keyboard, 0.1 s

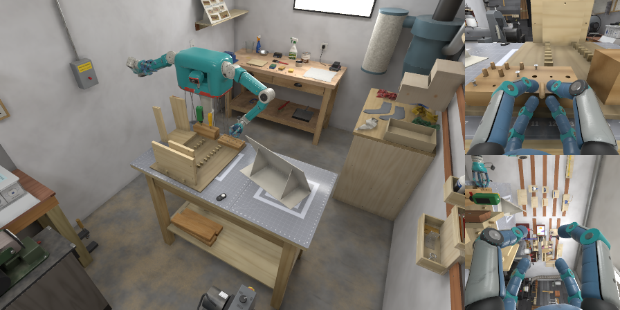R -567 714 1844, 86 0 -51, -36 -71 -61, 56, tips 0 -34 123, 35 0 123, 0 35 123, -35 0 123. L -3 1118 1595, -50 7 -86, -64 -70 31, 19, tips 0 16 123, 16 0 123, 0 -16 123, -15 0 123. Base. Camera 2123, 0 63 77, 100 0 0

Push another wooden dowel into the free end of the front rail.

R> x1 L> ring -1 0 0
